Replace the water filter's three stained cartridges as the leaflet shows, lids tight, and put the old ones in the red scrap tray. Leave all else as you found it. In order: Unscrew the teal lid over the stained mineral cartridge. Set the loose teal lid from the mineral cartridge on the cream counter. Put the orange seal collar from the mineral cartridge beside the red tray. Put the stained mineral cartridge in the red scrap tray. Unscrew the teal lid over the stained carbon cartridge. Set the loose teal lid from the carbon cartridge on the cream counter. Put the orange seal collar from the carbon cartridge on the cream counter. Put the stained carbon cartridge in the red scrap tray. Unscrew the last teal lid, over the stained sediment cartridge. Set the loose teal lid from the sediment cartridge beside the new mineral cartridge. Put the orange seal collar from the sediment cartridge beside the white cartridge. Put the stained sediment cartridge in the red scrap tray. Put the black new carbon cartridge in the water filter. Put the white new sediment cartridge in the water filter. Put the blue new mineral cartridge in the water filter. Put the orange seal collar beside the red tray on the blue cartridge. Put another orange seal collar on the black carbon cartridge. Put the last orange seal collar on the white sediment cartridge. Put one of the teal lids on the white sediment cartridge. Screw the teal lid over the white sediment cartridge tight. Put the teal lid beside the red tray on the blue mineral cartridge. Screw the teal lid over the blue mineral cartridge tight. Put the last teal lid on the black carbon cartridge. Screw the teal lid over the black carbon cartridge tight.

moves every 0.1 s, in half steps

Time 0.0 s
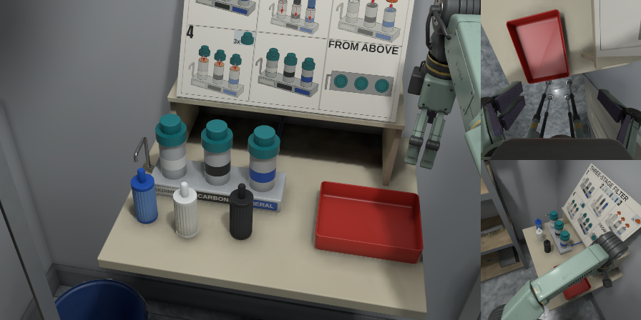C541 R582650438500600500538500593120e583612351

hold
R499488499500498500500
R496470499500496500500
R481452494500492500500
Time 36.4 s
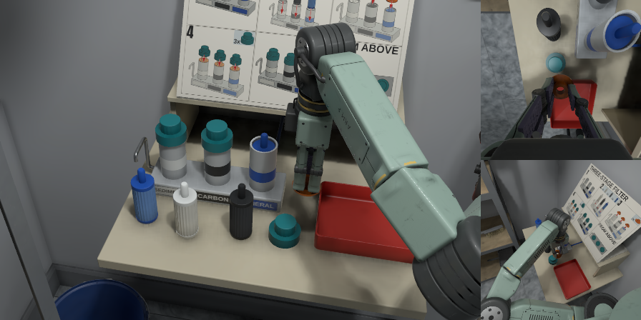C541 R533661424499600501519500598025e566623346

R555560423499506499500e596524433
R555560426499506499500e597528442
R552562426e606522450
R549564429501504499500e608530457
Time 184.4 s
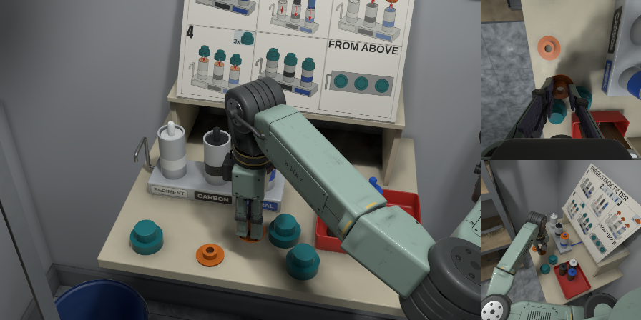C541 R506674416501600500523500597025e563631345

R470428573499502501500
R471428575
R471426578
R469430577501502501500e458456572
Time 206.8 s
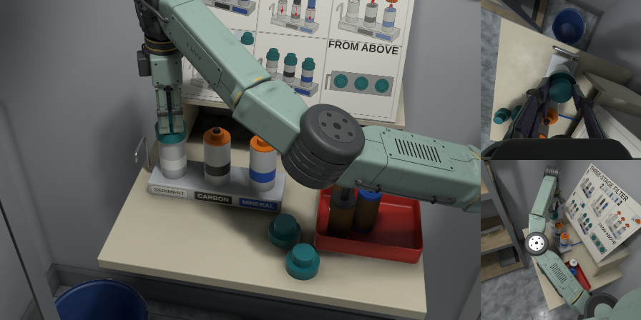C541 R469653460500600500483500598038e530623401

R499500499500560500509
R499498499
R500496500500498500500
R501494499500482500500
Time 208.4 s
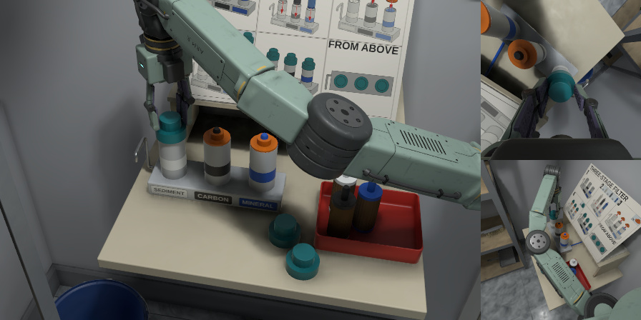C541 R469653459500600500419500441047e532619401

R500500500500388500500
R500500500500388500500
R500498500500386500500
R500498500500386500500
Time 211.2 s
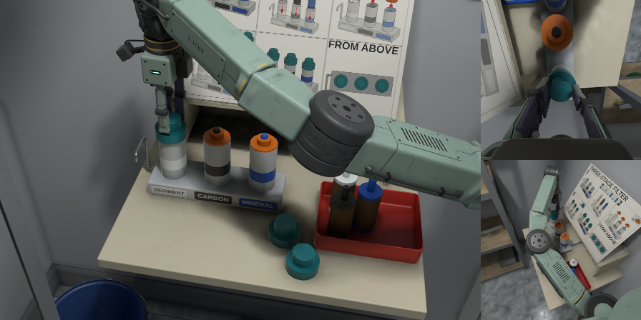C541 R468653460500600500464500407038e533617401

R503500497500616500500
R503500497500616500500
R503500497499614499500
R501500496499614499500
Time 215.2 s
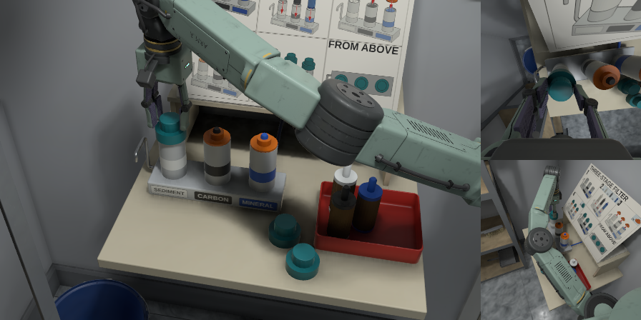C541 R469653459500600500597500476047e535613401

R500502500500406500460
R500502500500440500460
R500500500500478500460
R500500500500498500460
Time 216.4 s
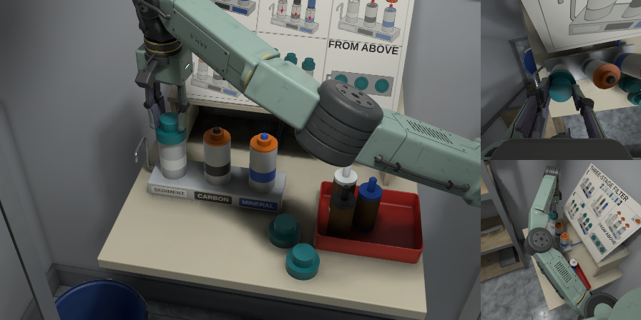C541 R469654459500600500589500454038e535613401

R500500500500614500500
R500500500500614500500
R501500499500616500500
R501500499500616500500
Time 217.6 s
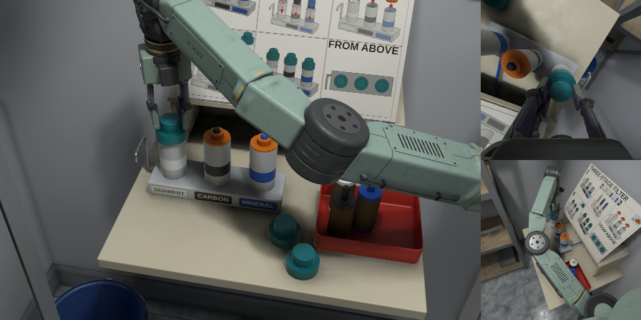C541 R469654460500600500401500485038e532621401

R501500496499616499500
R500500494500612500500
R500500494500614500500
R500500494497614500500
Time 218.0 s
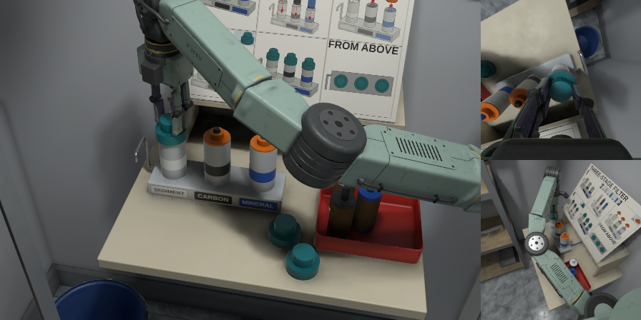C541 R469654460500600501423500564038e531623400

R500500494499616501500
R498500496500610500500
R497500495500606500500
R498500496499596501510
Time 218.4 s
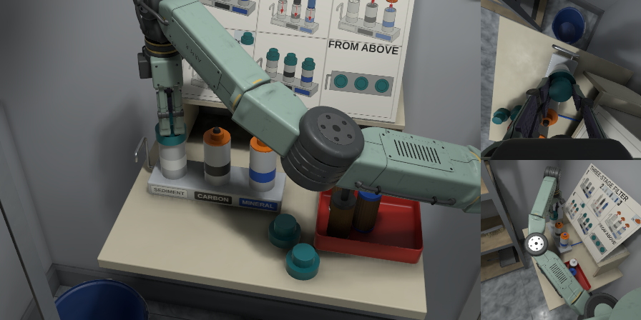C541 R469654460500600500491500600038e530624401

R498500496499562501509
hold
R499498499500498500500
R499496501500482500500
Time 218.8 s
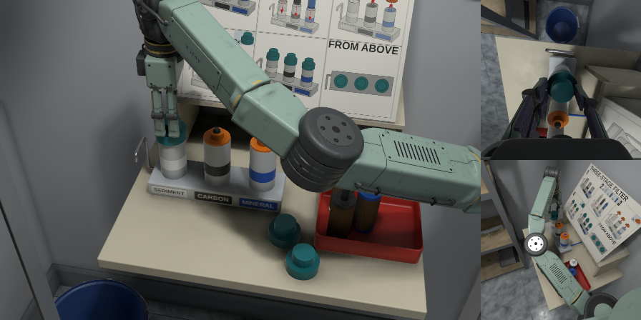C541 R469654459500600500507500600047e530624400

R500496500500450500500
R500498500500418500500
R500500500500400500500
R500500500500390500500
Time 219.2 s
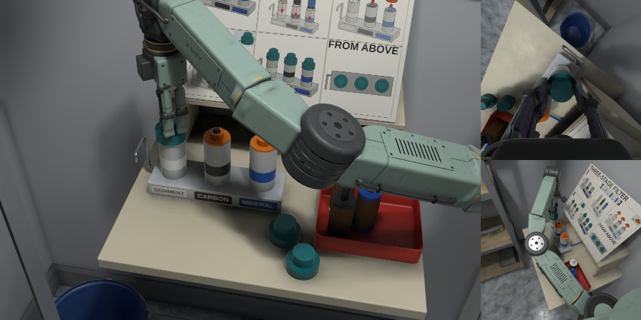C541 R469654459500600500449500586047e531623401

R500500500500388500500
R500500500500386500500
R500500500500386500500
R500500500500388500500
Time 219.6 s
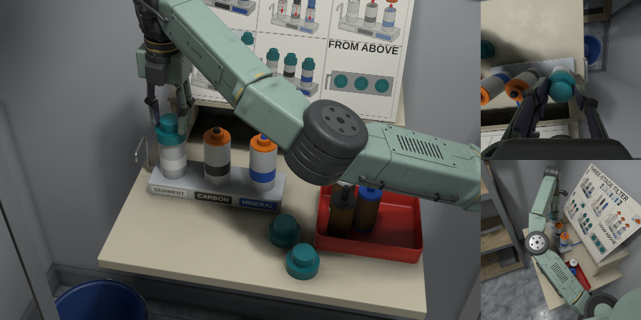C541 R469654459500600500402500520047e531621401

R500500500500386500500
R500500500500388500500
R500500500500386500500
R500500500500386500500
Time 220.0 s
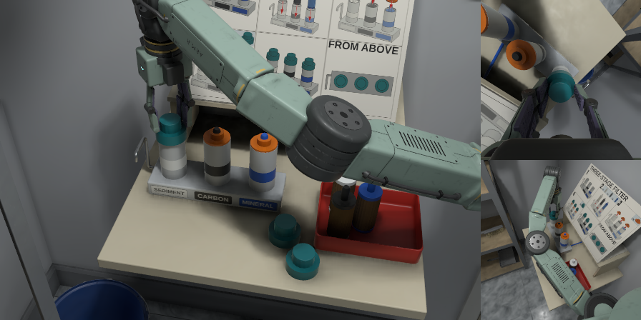C541 R469654459500600500419500442047e532619401

R500498500500386500500e503494500
R500500500500386500500
R500500500500388500500
R500500500500386500500
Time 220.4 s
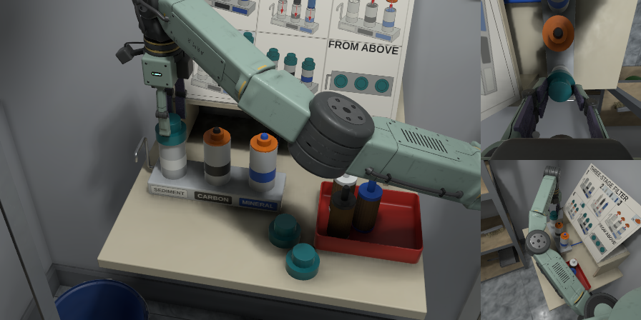C541 R469654459500600500489500401047e533618401

R500500500499388501500
R500500500500388500500
R500500500500386500500
R500500500500388500500
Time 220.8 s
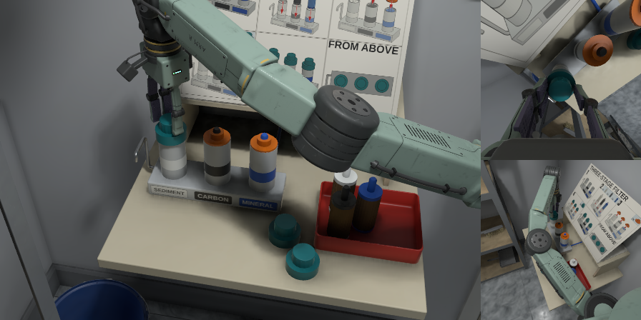C541 R469654459500600500565500424047e534615401

R500500500500388500500
R500502500500388500500
R500504500500392500500
R501502501500402500460
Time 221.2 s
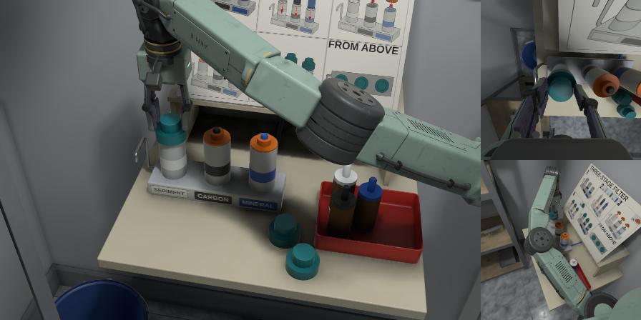C541 R469654459500600500600500494047e535612401

R500502500500440500460
R500500500500478500460
R500500500500498500460
R499500499500500500490
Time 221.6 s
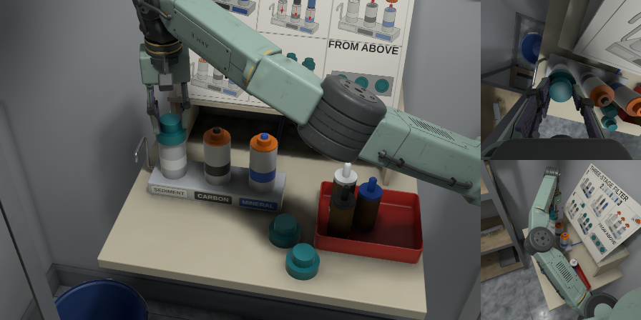C541 R469655459500600500599500511038e536611401

R499500499500500500490
R500500500500500500490
hold
hold
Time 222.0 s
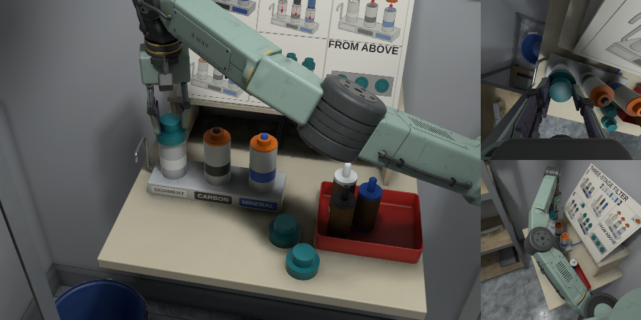C541 R469655459500600500599500512038e536611401

hold
R499500499500542500500
R499500499500584500500
R500500500500606500500
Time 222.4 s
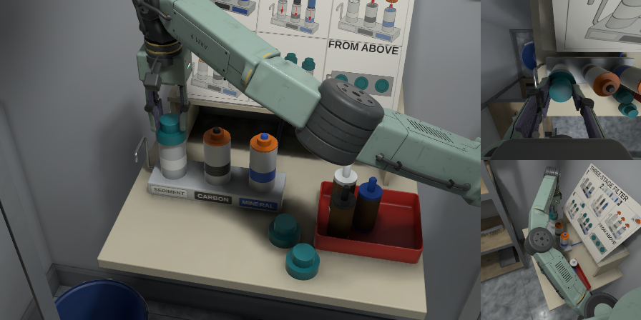C541 R469655459500600500596500472038e535612401

R500500500500608500500
R500500500500612500500
R500500500500616500500
R501500499500616500500
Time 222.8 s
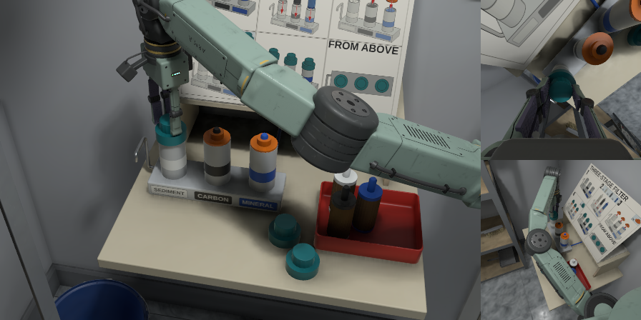C541 R469655459500600500554500416038e534615401

R501500499500614500500
R501500499501614499500
R501500499501614499500
R503500497500614500500
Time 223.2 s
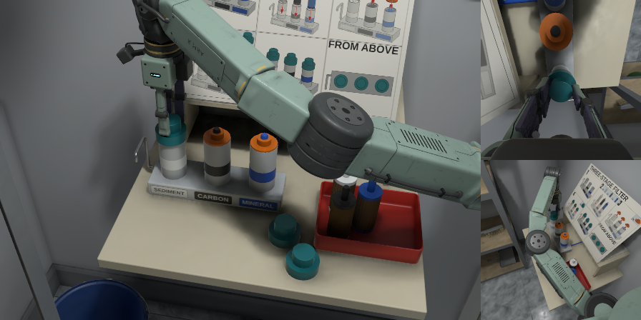C541 R468655460500600500464500407038e533618401

R503500497500614500500
R503500497500614500500
R503500497499616499500
R501500496499616499500
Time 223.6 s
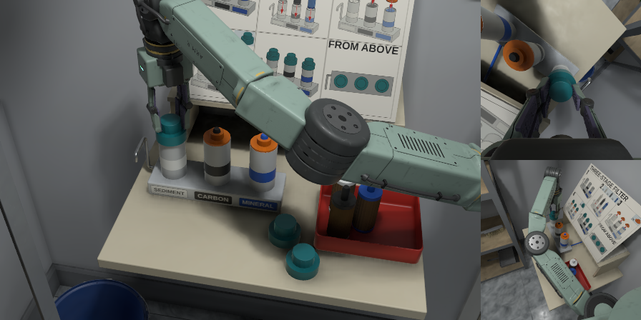C541 R469655460499600500407500464038e532620400

R501500496499614499500
R501500496499616499500
R500500494499614499500
R500500494499608499500
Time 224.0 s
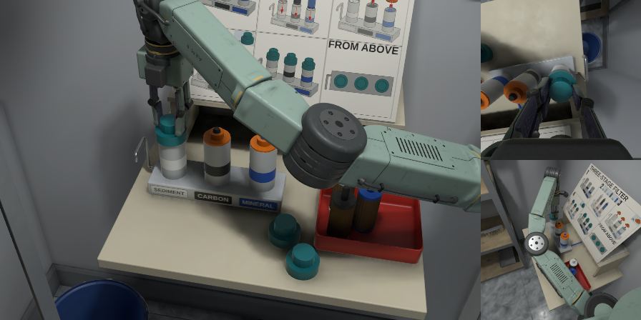C541 R469655460500600501411500545038e531622400

R500500494499606499500
R500500494499598501500
R498500496499586501500
R497500495499576501500
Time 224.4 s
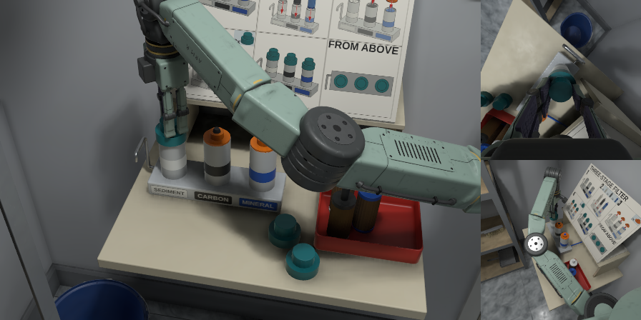C541 R469655460500600501454500589038e530624400

R497500495500566500500
R497500495500554500500
R498500496499544501500
R498500496499526501500
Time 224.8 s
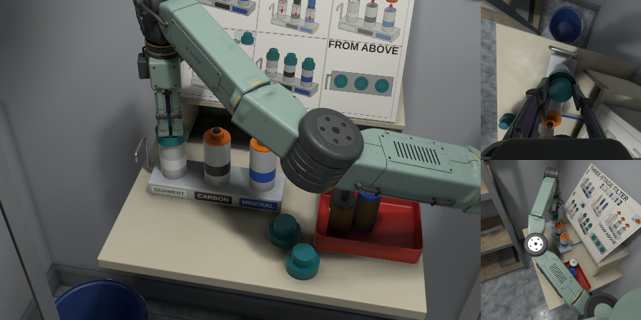C541 R469655460500600500495500600038e530625400

hold
hold
R500500500500500500500
hold
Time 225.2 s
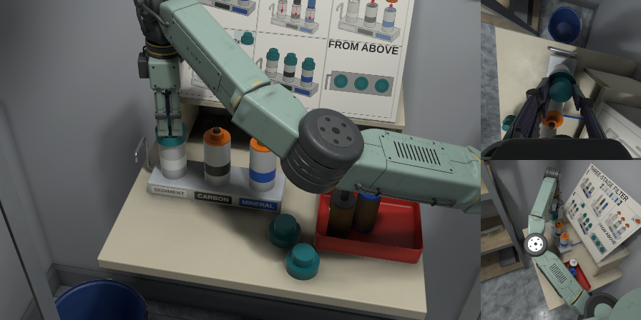C541 R469655460500600500497499600038e530625400

hold
hold
R499500499500500500517
hold
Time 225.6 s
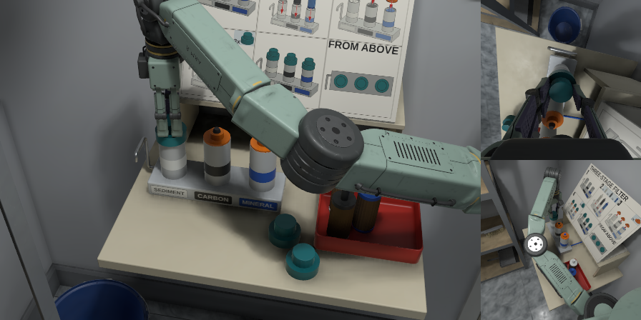C541 R469655459500600500497500600042e530625400

R500500500
hold
hold
hold
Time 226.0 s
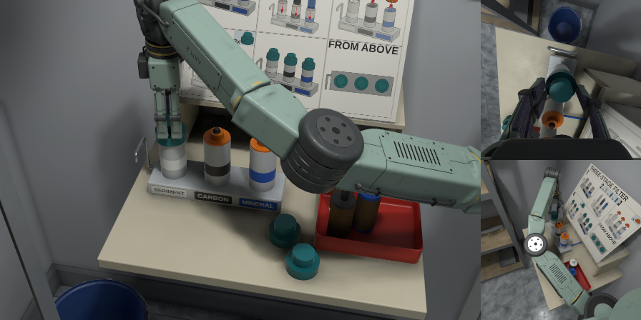C541 R469655459500600500497500600055e530625400

R499476499500494500500
R502454494500486500500
R522444484500464500500
R542456470499442499500
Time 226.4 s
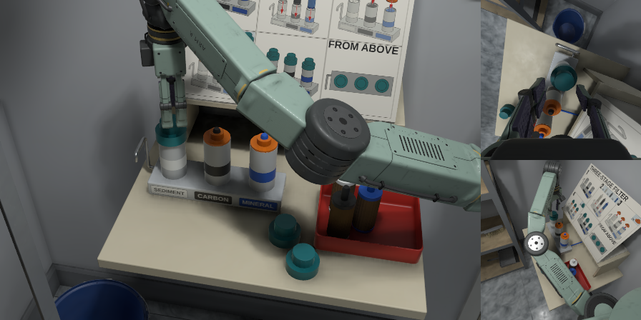C541 R472646457500600500478500598055e532621400

R567484455499426499500
R583516445500416500500
R588538439500406500500
R587546441501400499500
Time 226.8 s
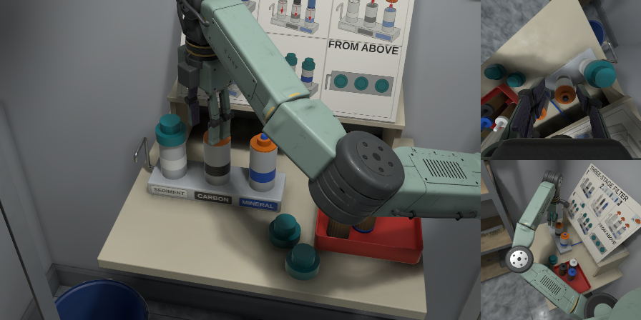C541 R489650446498600500424499565055e539619380

R589552442503396497500
R587556444501394496500
R585558447501398496500
R583560445500400497500
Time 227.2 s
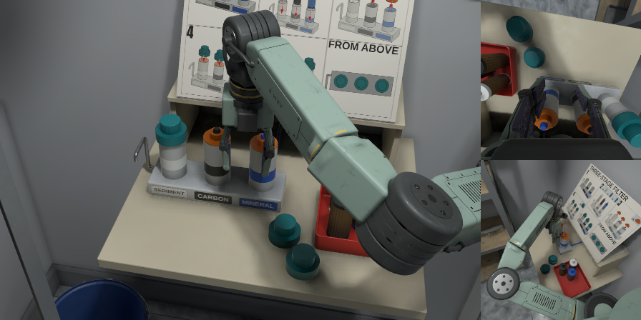C541 R507662434499600500400499495055e551620361

R583564445501404499500
R578564448501414499500
R564562458500424497500e555512450
R544548472500440497500e529530464
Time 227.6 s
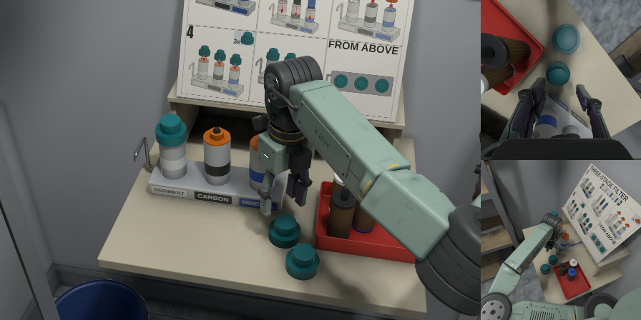C541 R520673425499600500417499444055e566620347

R522528487501466499500
R507510495501488499500
hold
hold
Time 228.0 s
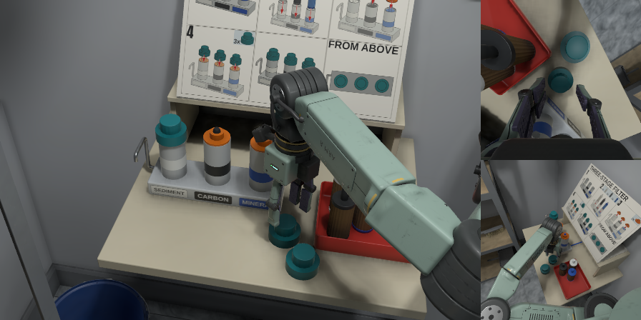C541 R523677424500600500427500432055e567623345

hold
R500510500
R501522501
R500528503
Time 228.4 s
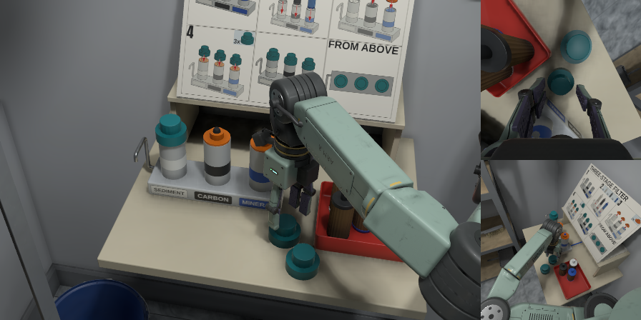C541 R523680424500600500427500432055e567624345

R499530501
R500526500
R500522500
R500516500
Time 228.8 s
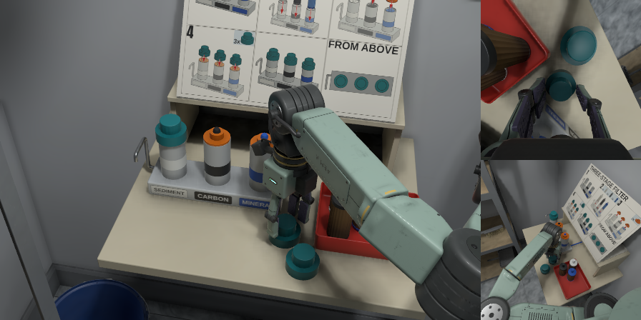C541 R523684424500600500427500432055e566626344

R500512500
hold
hold
R500500500500500500480
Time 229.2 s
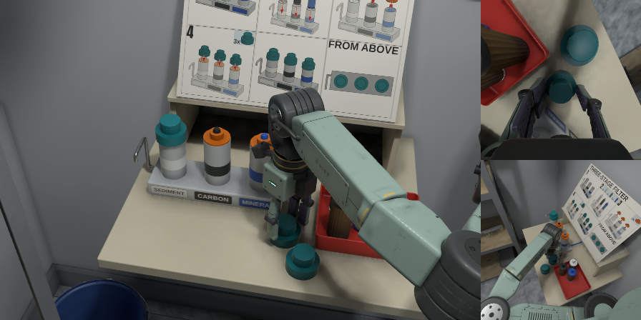C541 R523686424500600500427500432055e566627344

hold
hold
hold
hold
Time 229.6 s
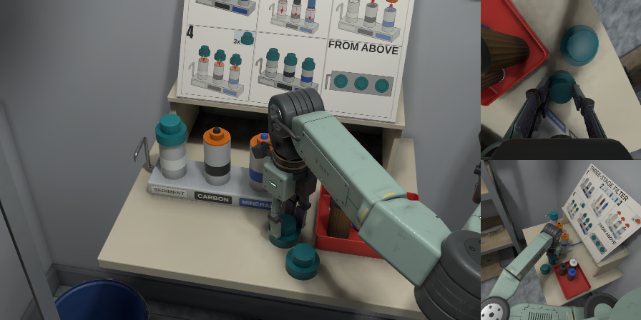C541 R523686424500600500427500432039e566627344

hold
hold
hold
R500492500
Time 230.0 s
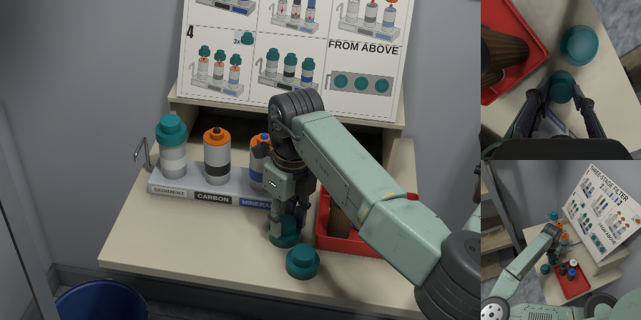C541 R523686424500600500427500432039e566627344

R500484500500496500500
R500474500500486500500
R500468500500472500500
R500456500500454500500
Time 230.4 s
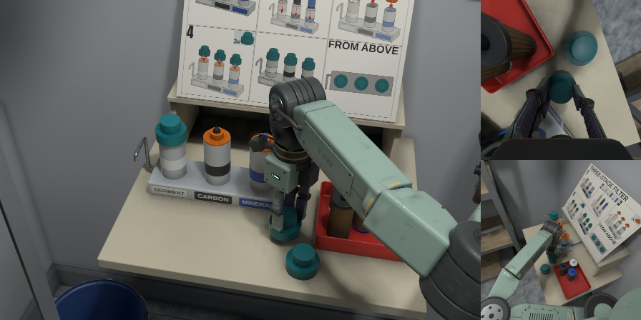C541 R523680424500600500437500422039e567623345

R499442501500442500500e505472510
R498424509500430500500e497472516
R494410519500422500500e489468525
R489404528499418499500e477468535
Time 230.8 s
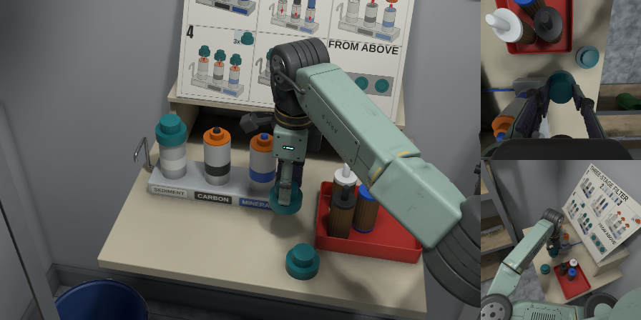C541 R522663426499600500485500401038e567616348

R485408538499414499500e469466544
R479412554500410500500e459464555
R477424565500412500500e451470564
R472438577500412500500e449470575
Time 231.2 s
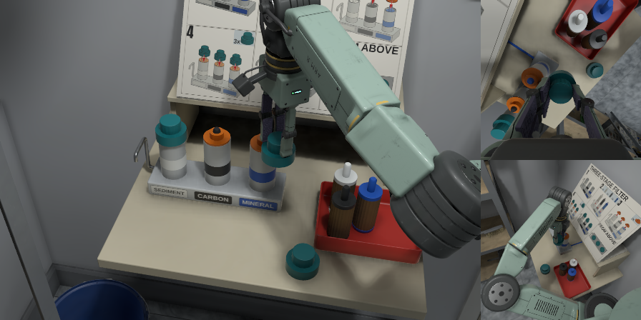C541 R518645438500600500547500412038e559610359

R471456581500414500500e448478577
R474488568500422500500e453500560
R482518548501428501500e464514535
R490542523501438501500e485512511
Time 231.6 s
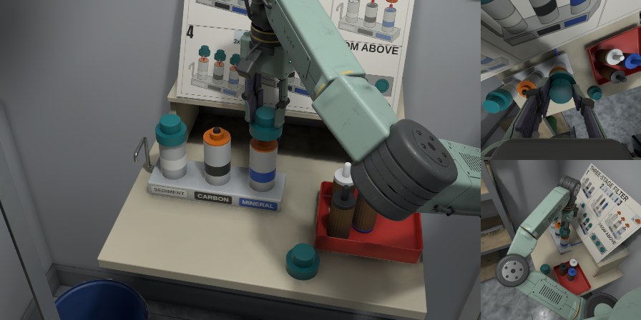C541 R514644450501600500584499445039e550608371

R498544509500450500500e501502496
R501530501500470500500e504500493
hold
hold
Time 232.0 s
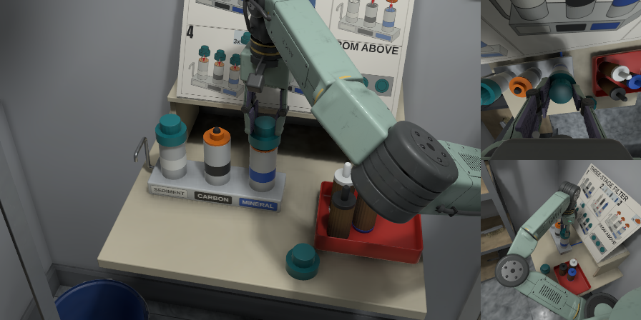C541 R513650451500600500594500467039e550608371

R500500500500500500500
hold
hold
hold
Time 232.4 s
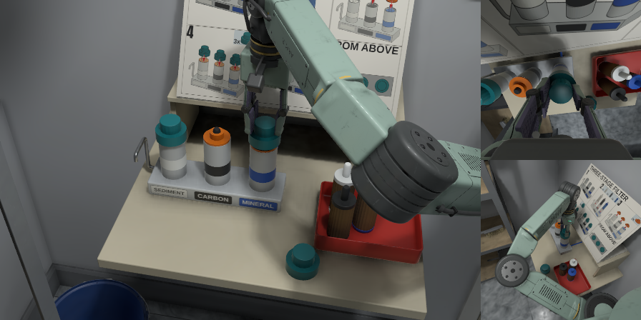C541 R513650451500600500594500467039e550608371

R500502500
R500504500
R499508501
R499508501
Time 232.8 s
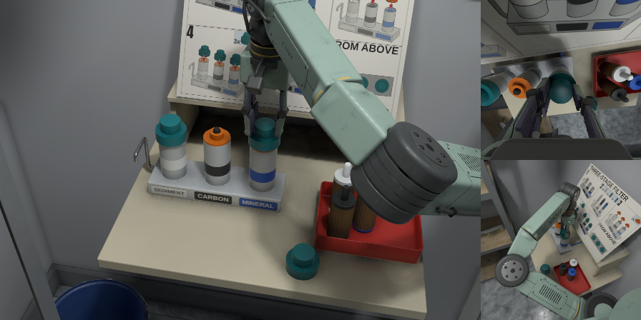C541 R513651451500600500594500467039e550609371

R500508500
R500508500
R500510500
R500510500
